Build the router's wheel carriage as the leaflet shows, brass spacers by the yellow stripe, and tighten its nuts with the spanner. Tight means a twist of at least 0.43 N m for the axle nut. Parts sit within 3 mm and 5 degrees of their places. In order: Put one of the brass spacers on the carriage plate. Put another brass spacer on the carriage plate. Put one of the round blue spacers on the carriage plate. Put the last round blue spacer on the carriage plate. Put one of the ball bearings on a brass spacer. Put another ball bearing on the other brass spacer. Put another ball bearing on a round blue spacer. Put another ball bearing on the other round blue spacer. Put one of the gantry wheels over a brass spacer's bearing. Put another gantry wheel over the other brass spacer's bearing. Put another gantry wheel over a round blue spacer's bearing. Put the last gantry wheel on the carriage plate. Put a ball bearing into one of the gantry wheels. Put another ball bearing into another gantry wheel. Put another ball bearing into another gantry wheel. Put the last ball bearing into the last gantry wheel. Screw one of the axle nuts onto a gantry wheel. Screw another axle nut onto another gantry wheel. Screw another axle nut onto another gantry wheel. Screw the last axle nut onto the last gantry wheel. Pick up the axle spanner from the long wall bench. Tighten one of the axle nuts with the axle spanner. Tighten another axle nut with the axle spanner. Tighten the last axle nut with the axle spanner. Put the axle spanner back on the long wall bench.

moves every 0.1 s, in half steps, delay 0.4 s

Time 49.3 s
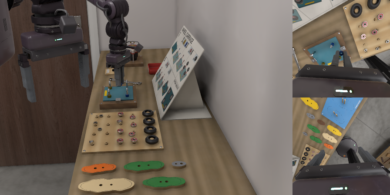C523 R452567416500600500423500436110e395486369 L472621569500600500456500410013e418521607

L506514560
L504516534
L501514510
L498508500
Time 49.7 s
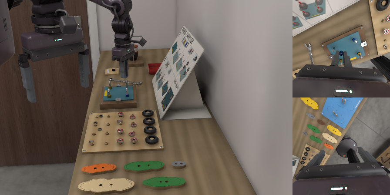C523 R452567416500600500423500436110e395486369 L475621591500600500456500410013e410523611

hold
hold
hold
hold
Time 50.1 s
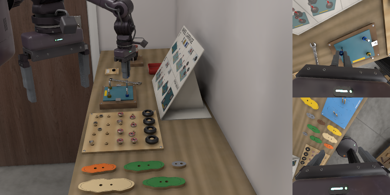C523 R452567416500600500423500436110e395486369 L476625598500600500456500410013e410524611

L498498496
L498496494
hold
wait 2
L498504498
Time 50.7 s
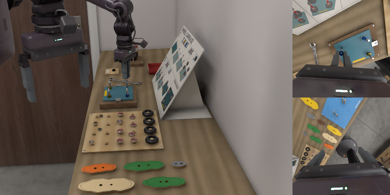C523 R452567416500600500423500436110e395486369 L476625598500600500456500410013e410524611

L498508498
L498510498
L498510498
L498514498
L498518500e508512499
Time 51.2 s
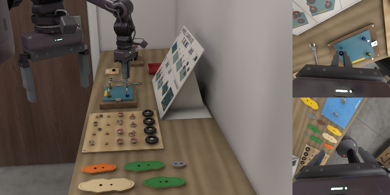C523 R452567416500600500423500436110e395486369 L476626597500600500456500410013e410524611

L498522500e510516495
L496522498e510512495
L498522498e512508493
L498520500
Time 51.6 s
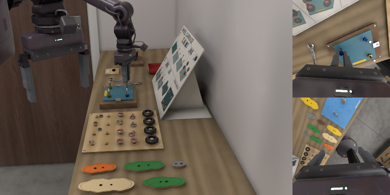C523 R452567416500600500423500436110e395486369 L476629597500600500456500410013e411525610

L498514500
L498508498
L498504498
hold
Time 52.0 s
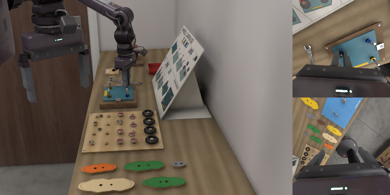C523 R452567416500600500423500436110e395486369 L476634597500600500456500410013e412527610

hold
L498500498500500500510
L498500498500500500507
hold
hold
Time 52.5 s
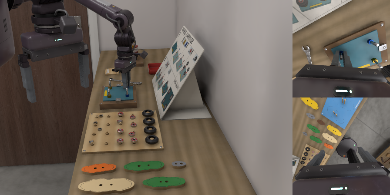C523 R452567416500600500423500436110e395486369 L476636597500600500456500410013e413528610

hold
hold
hold
hold
hold
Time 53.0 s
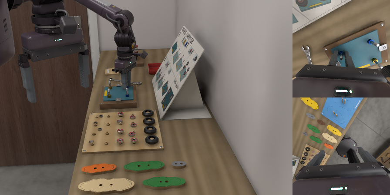C523 R452567416500600500423500436110e395486369 L476636597500600500456500410023e413528609

hold
L498472500
L498446498500498500500
L497440490500490500500
L494450478500474500509
L495464456500446500500
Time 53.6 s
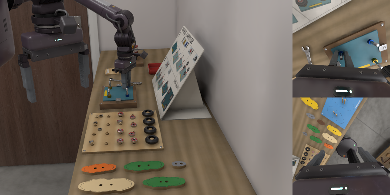C523 R452567416500600500423500436110e395486369 L475636597500600500456500410020e413528609

L495478434500422500500
L495488424500410500500
L493494422500406500500
L492498420500406500500e533496484
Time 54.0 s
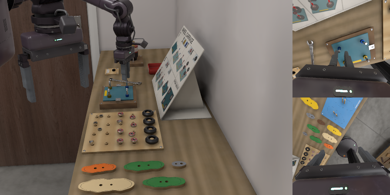C523 R452567416500600500423500436110e395486369 L475624594500600500470500405020e409526611

L494498420500406500500
L495498422500406500500
L493500422498406500500
L495500422498406500500
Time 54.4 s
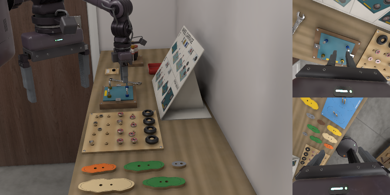C523 R452567416500600500423500436110e395486369 L475622578500600500536500407029e412527610

L493502422500406500500e548506471
L493508424500406500500e550504466
L495516428500406500500e544514467
L494532436500408500500e542528465
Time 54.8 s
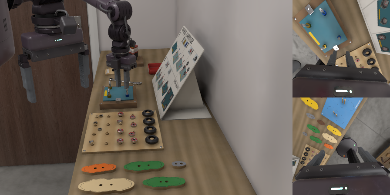C523 R452567416500600500423500436110e395486369 L474622561500600500588500453029e420527606

L494546448500412500500e536530467
L496546470498432500500
L497538488498458500500
L498522498500480500500
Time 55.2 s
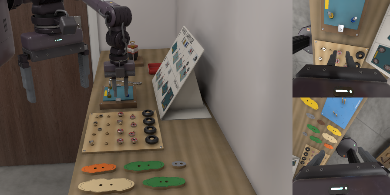C523 R452567416500600500423500436110e395486369 L473625544500600500598500521029e429529599

hold
hold
hold
hold
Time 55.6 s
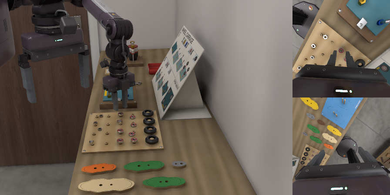C523 R452567416500600500423500436110e395486369 L472635539500600500580500561029e434535595

hold
L498500502
hold
L498500502
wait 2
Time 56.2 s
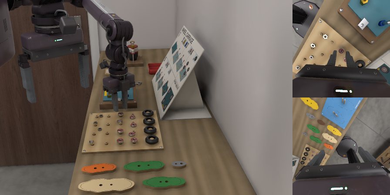C523 R452567416500600500423500436110e395486369 L473635539500600500579500561029e435536594

L496510500
L496522500
L498524500
L498518500
L498510500
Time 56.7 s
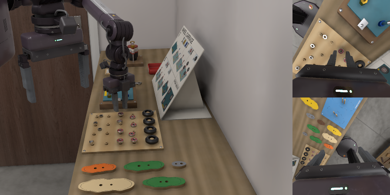C523 R452567416500600500423500436110e395486369 L473636539500600500579500561029e435536594

hold
hold
L498498500500498498485
hold
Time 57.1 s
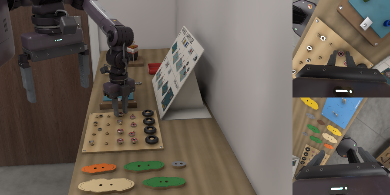C523 R452567416500600500423500436110e395486369 L472640539500600500579500561029e435538593

L498498500500500500500
hold
hold
hold
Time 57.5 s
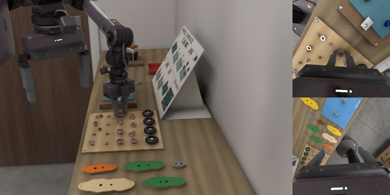C523 R452567416500600500423500436110e395486369 L472641539500600500579500562029e435538594

hold
L498498500500500500504
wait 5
L498472500
L496442504
L489426519
L482424535
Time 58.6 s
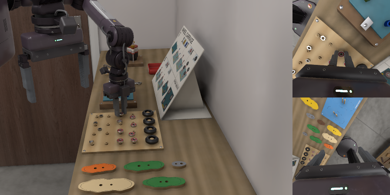C523 R452567416500600500423500436110e395486369 L473640539500600500579500562021e435538593

L474438562e449468544
L466460583
L459482595
L459498599
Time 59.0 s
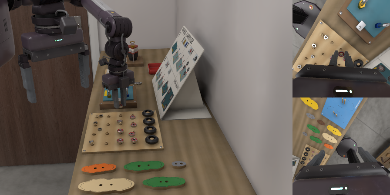C523 R452567415500600500423500436110e395486369 L472630541500600500579500562021e432534597

L464508587
L471512566
L483516539
L491518517
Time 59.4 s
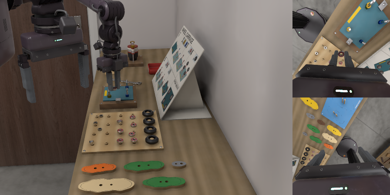C523 R452567416500600500423500436110e395486369 L465621557500600500579500562021e417529608

L496512504
hold
hold
hold
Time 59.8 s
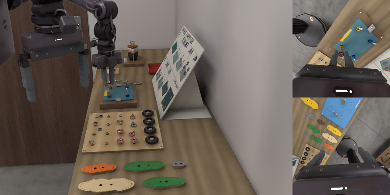C523 R451567416500600500423500436110e395486369 L459623572500600500579500562021e403529613

hold
hold
hold
hold
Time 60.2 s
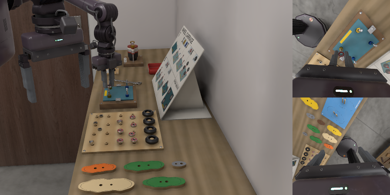C523 R452567416500600500423500436110e395486369 L459625573500600500579500562021e403530613

L498502498
L498508498
L496510498
L498510498
L498516498
L498520500
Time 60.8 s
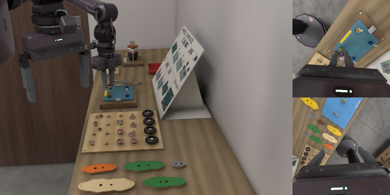C523 R452567416500600500423500436110e395486369 L459625573500600500579500562021e403530613

L498522500
L498522498
L496518498
L498510500
